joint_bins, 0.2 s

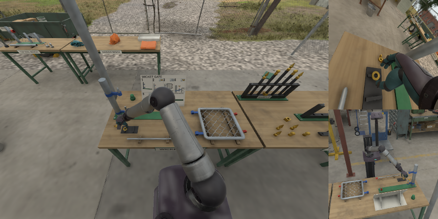R joints -30 63 21 77 0 8 -31, 487 483 843, 1 1 -100, 41 91 1, 48, tips 15 16 124, 24 78 125, 6 78 125, -10 40 66, -21 39 60. Torso joints 730. Base. Head 0 50. Camera 20 156 1611, 64 0 -77, 0 -100 0

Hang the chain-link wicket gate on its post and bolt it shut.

128 131 128 127 127 126 127 127 128 128 128 128 128 128 128 128 128 128 128 128 128 128 128 128 128 128 128 128 128
